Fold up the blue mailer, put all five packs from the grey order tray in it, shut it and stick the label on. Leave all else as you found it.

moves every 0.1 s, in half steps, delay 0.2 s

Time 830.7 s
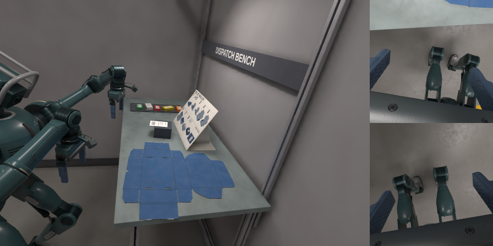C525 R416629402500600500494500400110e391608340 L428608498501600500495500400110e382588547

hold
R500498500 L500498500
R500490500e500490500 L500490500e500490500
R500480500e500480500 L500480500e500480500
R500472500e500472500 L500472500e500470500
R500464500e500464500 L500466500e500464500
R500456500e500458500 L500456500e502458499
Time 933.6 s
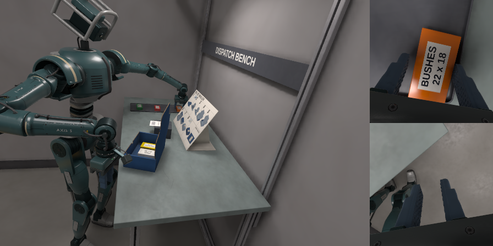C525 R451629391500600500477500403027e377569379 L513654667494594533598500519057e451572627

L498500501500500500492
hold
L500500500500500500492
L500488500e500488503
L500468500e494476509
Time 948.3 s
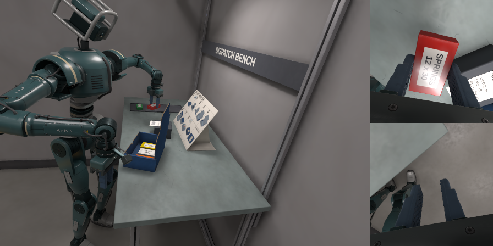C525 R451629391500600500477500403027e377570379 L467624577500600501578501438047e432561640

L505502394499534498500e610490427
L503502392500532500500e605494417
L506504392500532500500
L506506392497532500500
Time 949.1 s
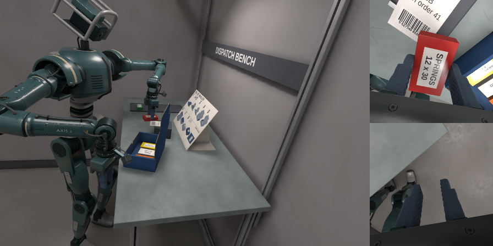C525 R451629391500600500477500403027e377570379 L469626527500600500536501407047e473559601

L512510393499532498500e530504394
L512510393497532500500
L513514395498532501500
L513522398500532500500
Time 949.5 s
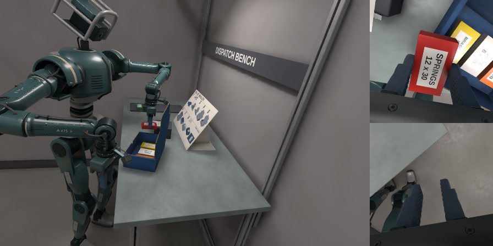C525 R451629391500600500477500403027e377570380 L470628507500600501515501401047e480560577

L511544412499528498500
L508566431499522498500
L507576462499512498500e491538459
L505572486499506498500e493534480
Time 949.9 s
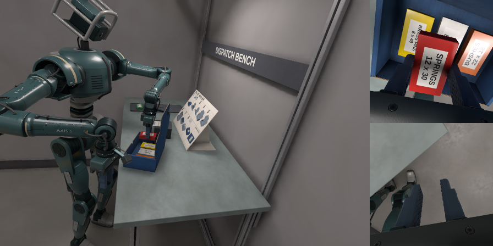C525 R451629391500600500477500403027e377570379 L472637484499600501492501400047e479567557

L503556498e495528496
L501538502e496520498
L501518502
L501506502
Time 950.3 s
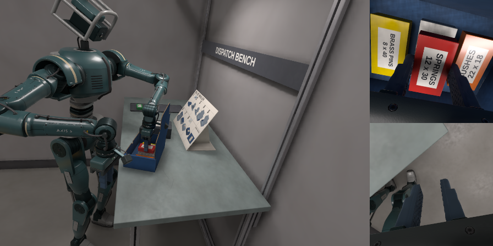C525 R451629391500600500478500403027e377570379 L473649482500600500489500401047e478573554

hold
hold
L501488502498500501514
L501466504498500501510
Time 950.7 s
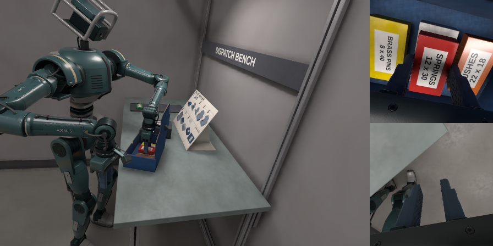C525 R451629391500600500477500403027e377570380 L473650482500600500489500401047e478573554

L502440516500502500500
L504428532502504499500
L506438561500510500500e510456563
L508460587500516500500
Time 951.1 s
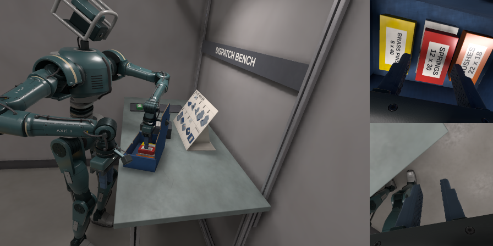C525 R451629391500600500477500403027e377570379 L473637487500600500486500401057e479568559

L509480601501520502500
L510494606501520502500
L508502607501520502500
L508504607500520500500e475490602
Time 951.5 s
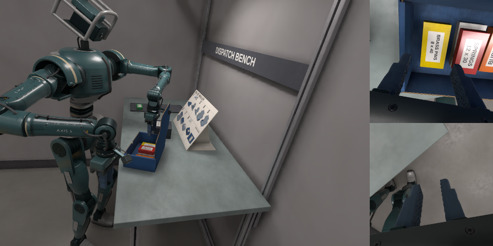C525 R451629391500600500477500403027e377570380 L476633509500600500472500404057e479563579

L504502608500520500500e468486600
L500502606500520500500
L494502605501520502500
L490500606501520502500
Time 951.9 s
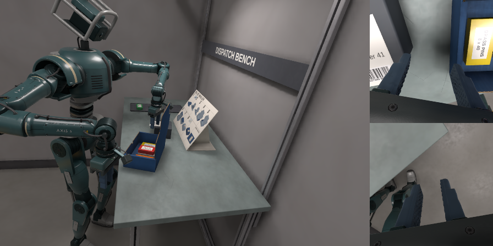C525 R451629391500600500478500403027e377571379 L476634529500600499460499408057e472561602

L483502606501520502500
L479502604502520499500e422494589
L472502602502520499500
L468502600501520502500
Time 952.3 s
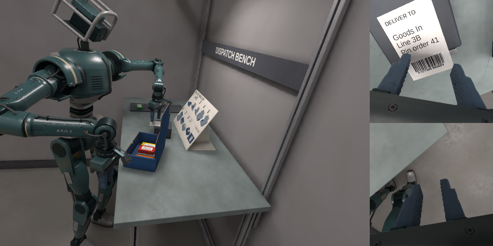C525 R451629391500600500477500403027e377570379 L473634555501600500445500417057e457560623

L462502599501520502500
L459502599500520500500
L455502597500520500500
L455502597501520502500
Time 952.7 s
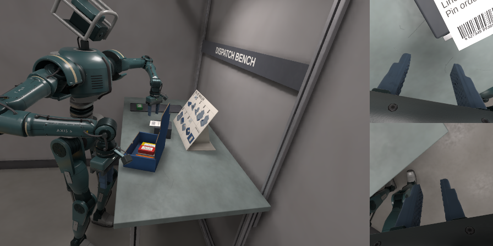C525 R451629391500600500477500403027e377570380 L466634574500600499434500425057e433561639

L455502597501520502500e363510524
L457502595502520499500
L457500595500520500500
L455500597501520502500
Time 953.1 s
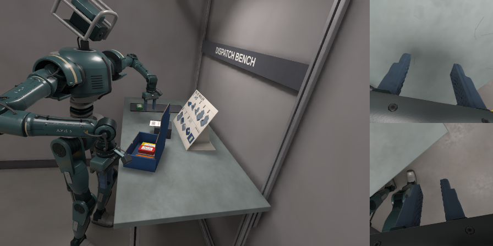C525 R451629391500600500477500403027e377570379 L455635597501600500422500437057e403563646

L455502597501520502500e390496481
L455502597500520500500e399496473
L455502597500520500500e415492471
L457502598502520499500e431486472
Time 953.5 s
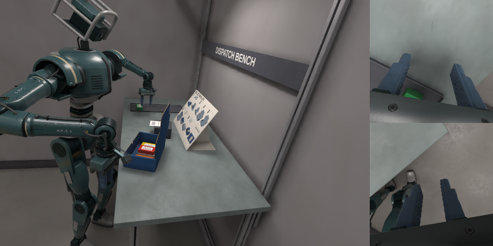C525 R451629391500600500477500403027e377570379 L447635616500600499415500447057e378562642

L457502595502520499500e441484472
L457502595501522502500e455490477
L455502597501522502500
L457502595500520500500
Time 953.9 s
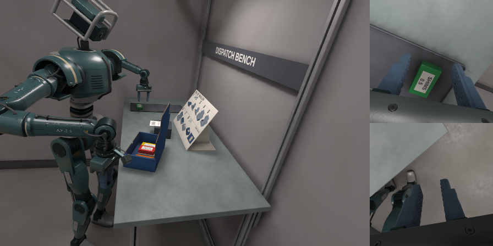C525 R451629391500600500477500403027e377570379 L437635637500600500408500461057e365559636

L463500583500516500500
L471500565502514499500e490504493
L484500535
L494500512
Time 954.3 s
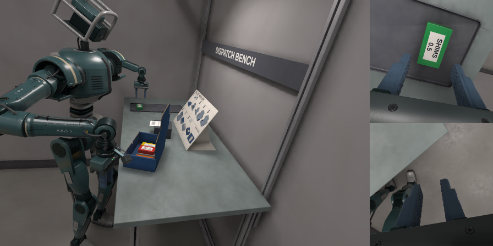C525 R451629391500600500477500403027e377571379 L429635656501600500404500474057e361558633

L498500501501500502500
L500500500
L500504497500500500513
L502526489500502500500
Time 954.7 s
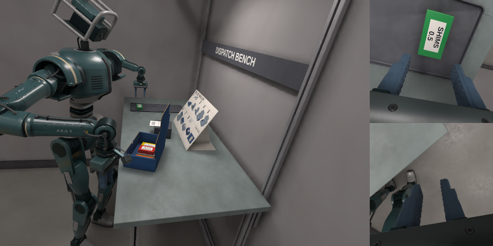C525 R451629391500600500477500403027e377570379 L429635656500600500403500474057e360558633

L503550480500504500500
L503570480500504500500
Re500498500 L502576486500504500500e517528509
L502564493
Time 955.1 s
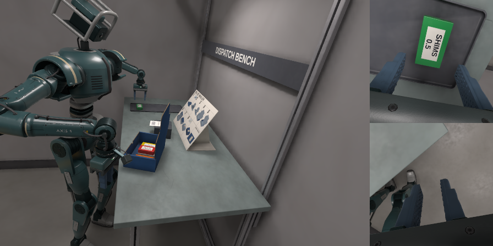C525 R451629391500600500477500403027e377571379 L429645653500600500403500476070e362560635

L502544499
L500522500
L500506500
hold
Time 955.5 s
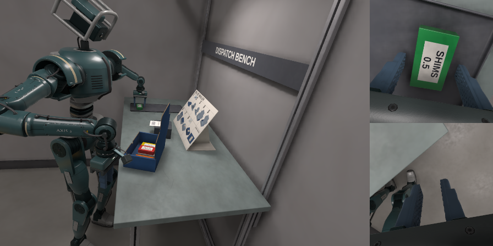C525 R451629391500600500477500403027e377570379 L429655652500600500403500477070e365564636

hold
L499500498
L499500498500500500492
hold
L500500500500500500492
L500500500500500500492
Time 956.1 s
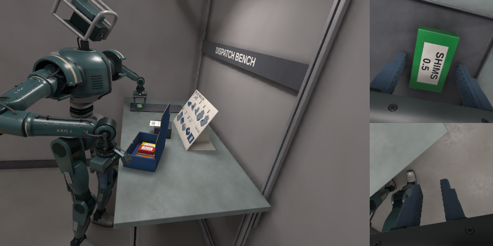C525 R451629391500600500477500403027e377570379 L429655652500600500403500477062e365564636

L500500500500500500492
L500500500500500500492
L500500500500500500492
hold
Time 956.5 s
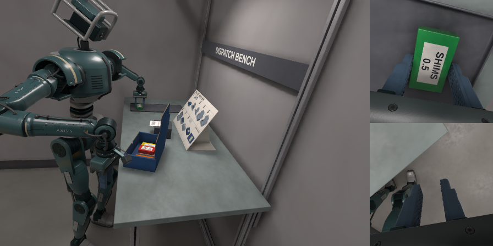C525 R451629391500600500477500403027e377570379 L429655652500600500403500477048e365564636

L500496500
L500478500500500500492
L500454500
L500428500e479480489
Re500500500 L502406499e476476485
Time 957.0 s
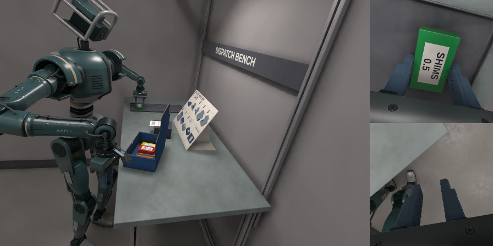C525 R451629391500600500477500403027e377570379 L429652652500600500403500477047e364562635

L508398487500496500500e479472486
L514404472500492500500e488470491
L526428445500486500500e506482501
L538456421498482501500e518490511
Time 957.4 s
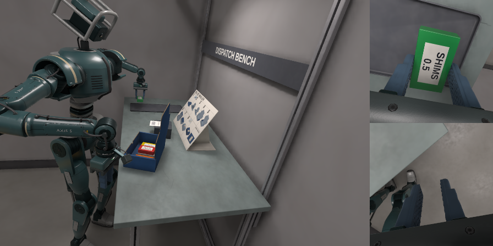C525 R451629391500600500477500403027e377570379 L430630649500600501403500474047e359556632

L546482405498478501500e534500522
L546494402500476500500e542506526
L546498402500478500500e556506530
L546500402500478500500e568508534
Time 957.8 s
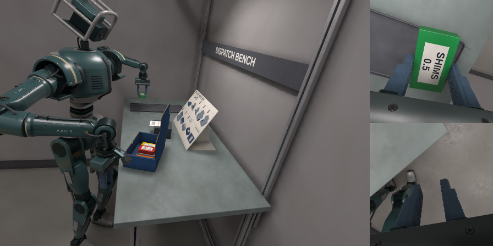C525 R451629391500600500477500403027e377570380 L439624630500600501409500459047e366555636

L548500401499476498500e583512533
L548500401499476498500e594516531
L546500402500476500500
L546498402500476500500
